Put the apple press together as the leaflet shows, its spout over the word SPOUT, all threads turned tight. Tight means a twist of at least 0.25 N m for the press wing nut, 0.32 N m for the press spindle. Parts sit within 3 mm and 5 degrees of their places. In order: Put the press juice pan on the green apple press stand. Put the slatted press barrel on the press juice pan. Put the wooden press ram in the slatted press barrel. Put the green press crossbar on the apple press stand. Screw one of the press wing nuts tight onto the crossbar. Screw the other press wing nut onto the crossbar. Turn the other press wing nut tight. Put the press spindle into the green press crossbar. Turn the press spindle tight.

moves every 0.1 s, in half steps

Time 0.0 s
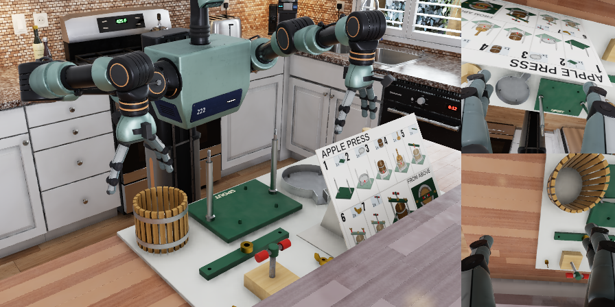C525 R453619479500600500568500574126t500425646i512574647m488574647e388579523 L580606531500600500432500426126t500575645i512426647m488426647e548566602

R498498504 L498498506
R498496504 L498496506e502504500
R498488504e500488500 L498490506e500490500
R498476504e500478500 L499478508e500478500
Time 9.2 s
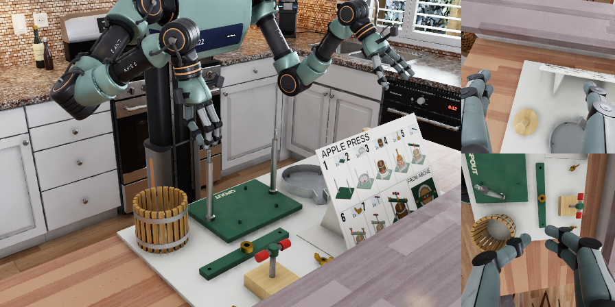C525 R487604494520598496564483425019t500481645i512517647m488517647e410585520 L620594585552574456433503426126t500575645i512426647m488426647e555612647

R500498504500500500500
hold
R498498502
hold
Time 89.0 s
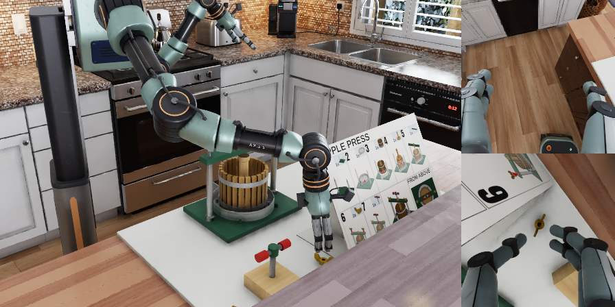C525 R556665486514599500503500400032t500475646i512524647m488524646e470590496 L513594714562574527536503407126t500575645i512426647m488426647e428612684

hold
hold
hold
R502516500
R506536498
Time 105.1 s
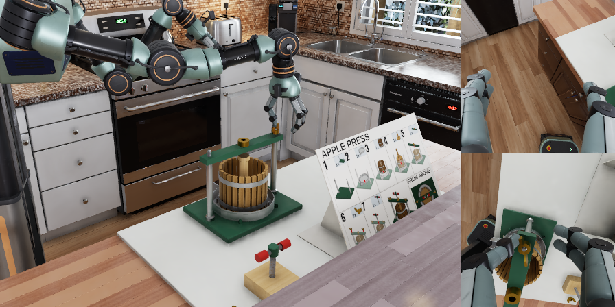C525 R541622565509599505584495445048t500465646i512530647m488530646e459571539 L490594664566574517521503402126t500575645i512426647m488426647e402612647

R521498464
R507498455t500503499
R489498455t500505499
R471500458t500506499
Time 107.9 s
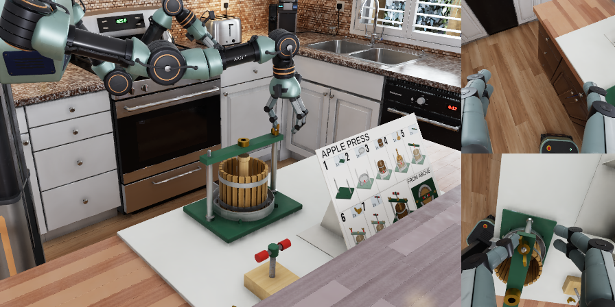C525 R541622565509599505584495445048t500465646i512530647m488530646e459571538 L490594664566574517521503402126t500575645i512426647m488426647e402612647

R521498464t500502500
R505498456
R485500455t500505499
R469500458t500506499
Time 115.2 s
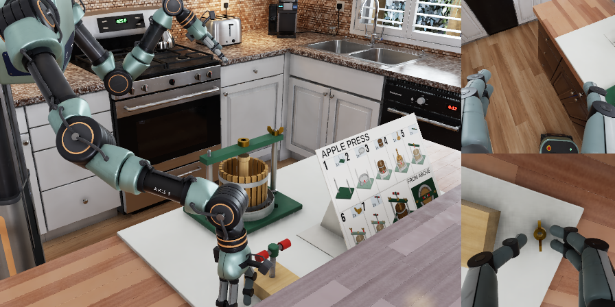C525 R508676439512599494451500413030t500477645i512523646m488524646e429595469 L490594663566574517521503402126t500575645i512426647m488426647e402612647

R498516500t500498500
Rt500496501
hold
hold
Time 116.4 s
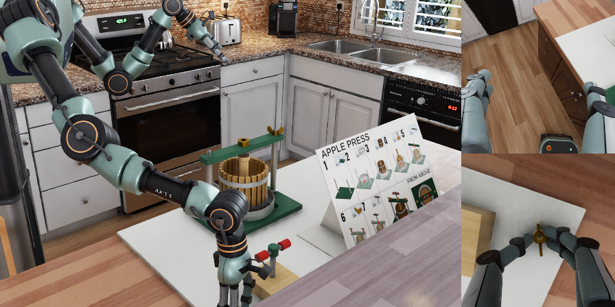C525 R508677439512599493451500413016t500485646i512515647m488520647e430595471 L490594663566574517521503402126t500575645i512426647m488426647e402612647

Rt500499500
Ri500500499m500493499
Rm500492499
hold
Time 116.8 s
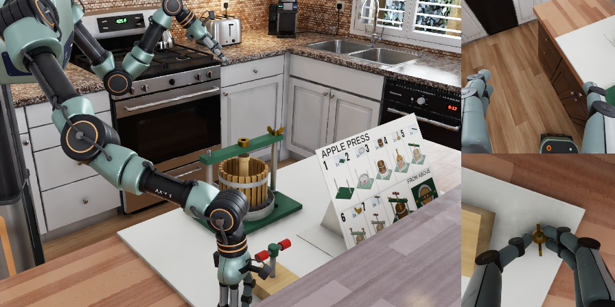C525 R508677438512599493451500413016t500483646i512515646m488517647e430595471 L490594663566574517521503402126t500575645i512426647m488426647e402612647

Rm500493499
Rm500493499
Rm500493499
Rm500493499
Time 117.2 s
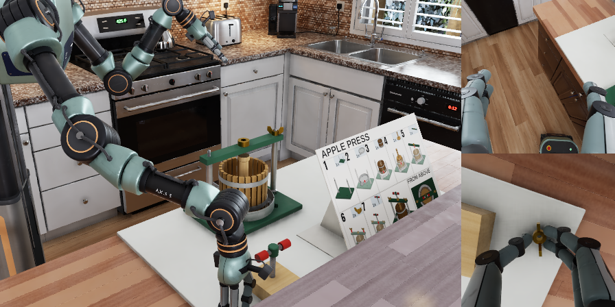C525 R508677439512599493451500413015t500483646i512515646m488515648e430595471 L490594663566574517521503402126t500575645i512426647m488426647e402612647

Rm500493499
Rm500492499
Rt500502499m500497499
Rt500506497i500497499m500494497
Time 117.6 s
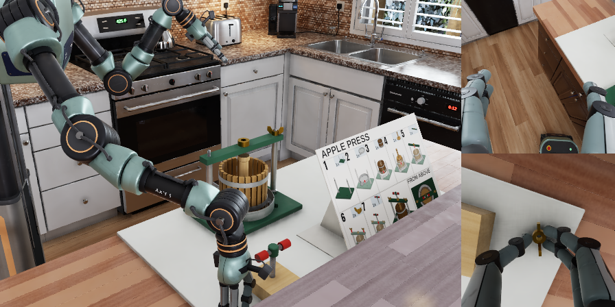C525 R508677439512599493451500413014t500484646i512515646m488514648e430595470 L490594663566574517521503402126t500575645i512426647m488426647e402612647

Rt500510496i500494498m500491496
Rt500511496i500492498m500489496
R498494504
R494470504t500509497i500492497
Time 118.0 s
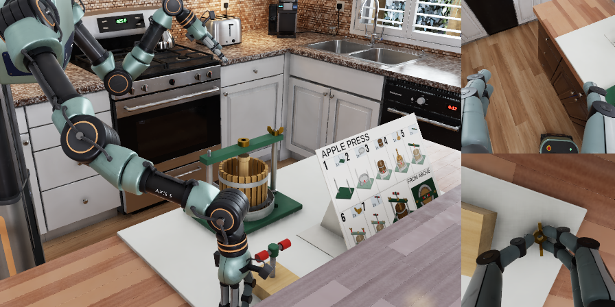C525 R509677439512599493451500413010t500486645i512514646m488512647e430595470 L490594663566574517521503402126t500575645i512426647m488426647e402612647

R490444505t500507497i500493497m500493497
R488428507t500506498i500494498m500494498
R486426507500498500500t500507498i500494498m500493498
R485428511500486500500t500508497i500493497m500493497
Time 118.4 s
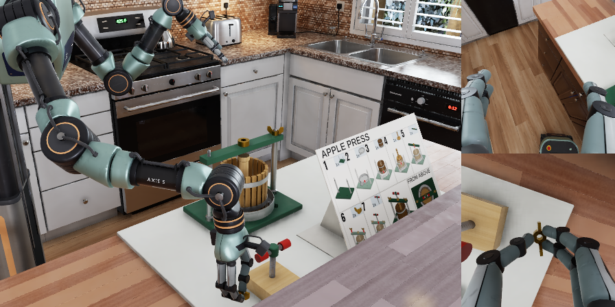C525 R506663440513599493452500412010t500486645i512514646m488511647e423594463 L490594663566574517521503402126t500575645i512426647m488426647e402612647

R483430519502472500500t500509496m500492497
R482434531502466500500t500510496i500492497
R481434543500464500500m500492497
R480436554500462502500
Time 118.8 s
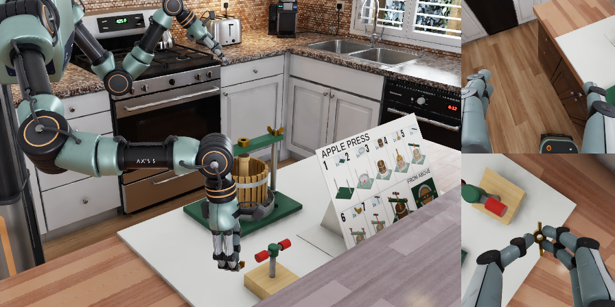C525 R503649447514599496476500403007t500488644i512512645m488510646e416589455 L490594663566574517521503402126t500575645i512426647m488426647e402612647

R478438558500462502500
R478440558500464504500
R478448552502470506500
R486466533502482504500
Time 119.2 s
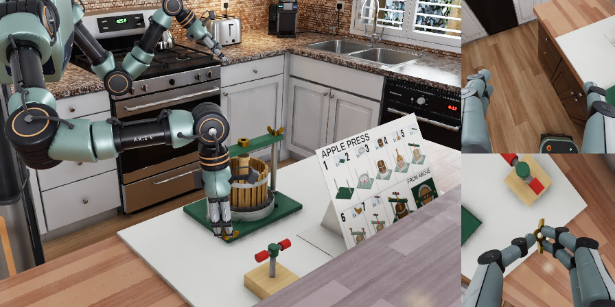C525 R499638459512599500499500400006t500488644i512512646m488510646e413584450 L490594663566574517521503402126t500575645i512426647m488426647e402612647

hold
Rt500505498m500494498
Rt500504499i500495498m500496499
B499501501
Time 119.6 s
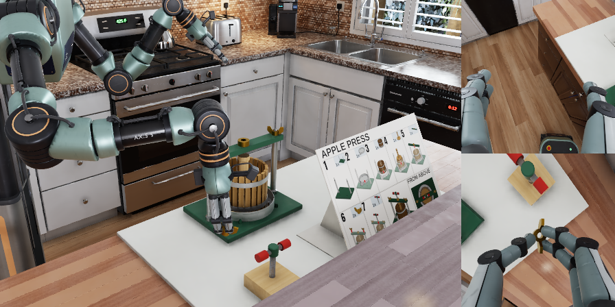C525 R499637459511599500501500400006t500488644i512512646m488510646e413583450 L490594663566574517521503402126t500575645i512426647m488426647e402612647

B496508511
Rt500505498m500495498 B491520528
B486531544
B484535549
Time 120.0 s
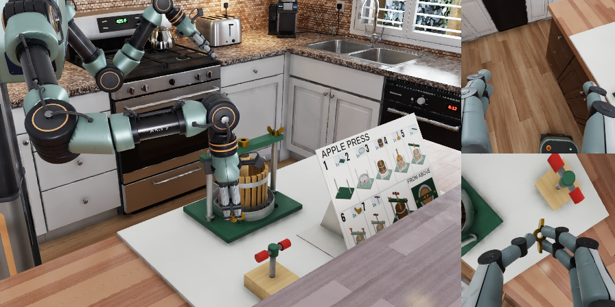C525 R503638480511599502510501400006t500488645i512512646m488510646e417583460 L476594682563574523530504405126t500575645i512426647m488426647e391612657

B486531543
R494496500 B491520529
hold
hold
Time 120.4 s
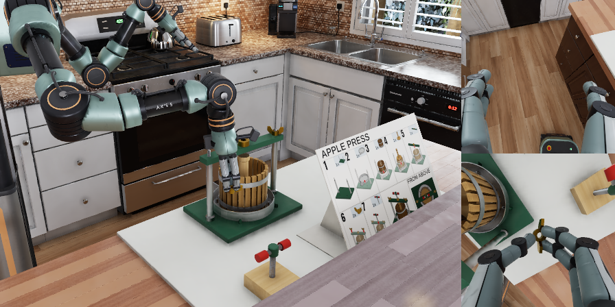C525 R502636499512599501517499401006t500488645i512512646m488510646e420584474 L460594700563573526537502407126t500575645i512426647m488426647e377612667

hold
hold
hold
hold
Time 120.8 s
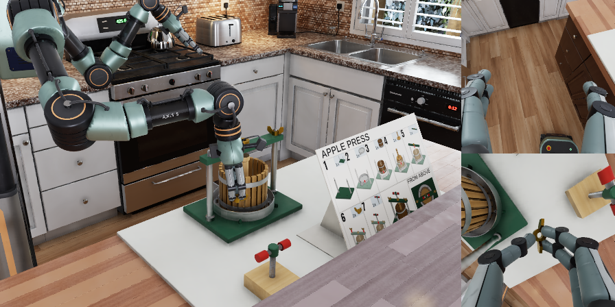C525 R504638496511599502516500401006t500488645i512512646m488510646e420584473 L463594696562574527537503407126t500575645i512426647m488426647e378612666

hold
hold
hold
hold
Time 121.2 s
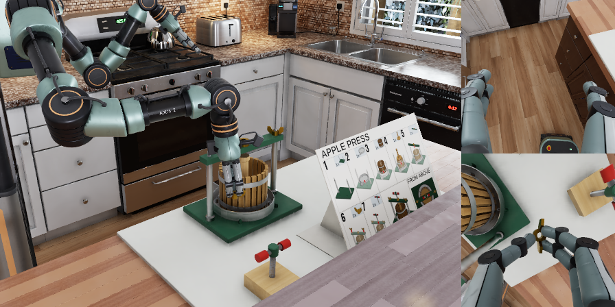C525 R504637497511599502516500401006t500488645i512512646m488510646e420583474 L462594697562574527537503407126t500575645i512426647m488426647e378612667

hold
B503493490
B508482474
B512470458
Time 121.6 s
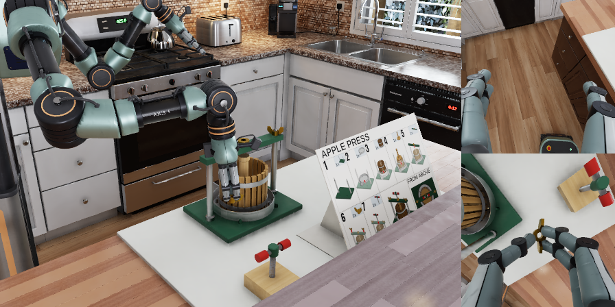C525 R501636487512599501512499401006t500488645i512512646m488510646e419584469 L470594690564573523532502405126t500575645i512426647m488426647e383612663

Ri500494498m500496499 B513465451
B512467455
B509477469
hold
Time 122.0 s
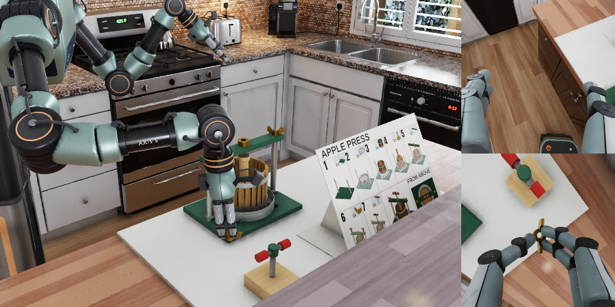C525 R501640456511599502500502400006t500488645i512512646m488510647e413583450 L493594659565574517521504402126t500575645i512426647m488426647e402612647

hold
hold
hold
hold
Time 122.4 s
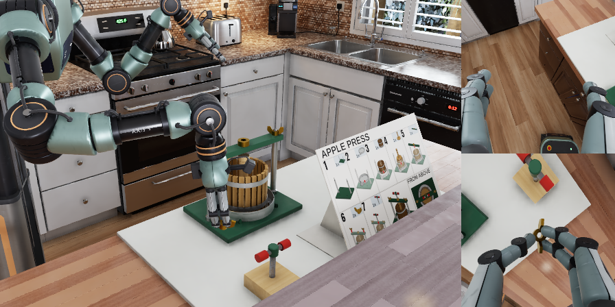C525 R498636462512599499501499400006t500488645i512512646m488510647e413583450 L488594667566574516522502402126t500575645i512426647m488426647e401612649

hold
hold
hold
hold
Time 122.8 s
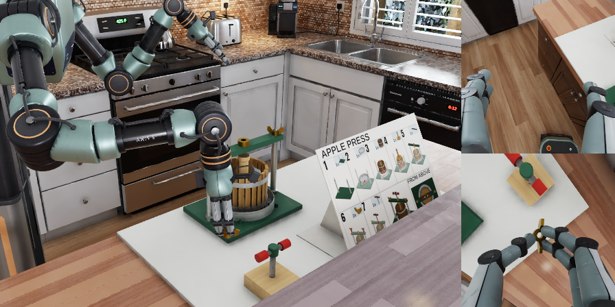C525 R500638458511599501501501400006t500488645i512512646m488510647e413583450 L491594662565574517521504402126t500575645i512426647m488426647e402612647

hold
R493490519491496489500
R496490528482492477500 L500498498
R495488538480488473500
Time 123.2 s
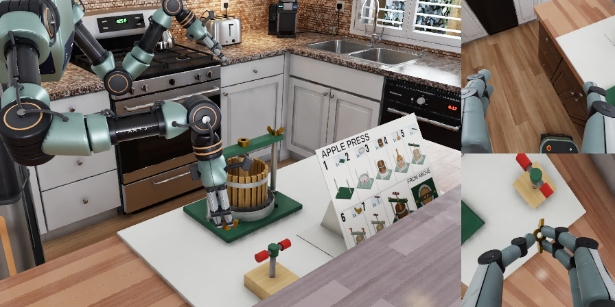C525 R499636464522597493504492400006t500488645i512512646m488510647e410581448 L490594664566574517521503402126t500575645i512426647m488426647e402612647

R494484549482486475500
R491476565484482475500
R488470579486476479500
R482468588493472486500
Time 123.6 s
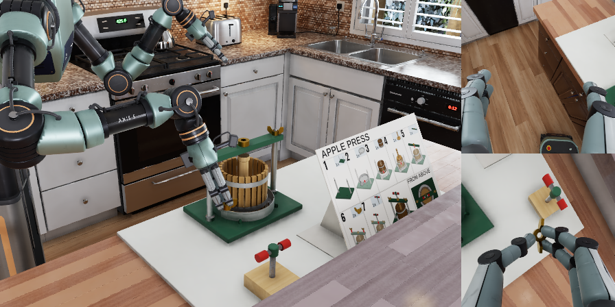C525 R498632475538592487514480403006t500488645i512512646m488510647e405582446 L490594664565574517521503402126t500575645i512426647m488426647e402612647

R481466594497468492500
R479464594500464496500
R475466592500464500500i500493497
R470468588500466502500
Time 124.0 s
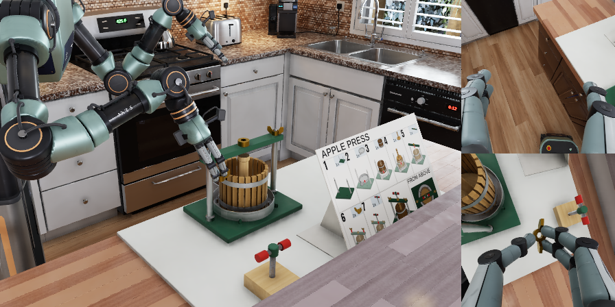C525 R493625497543590497540478411006t500488645i512512646m488509647e406592453 L490594664565574517521503402126t500575645i512426647m488426647e402612647

R470468586500466500500
R468470589500464500500
R470474584500464500500
R474478578500466500500
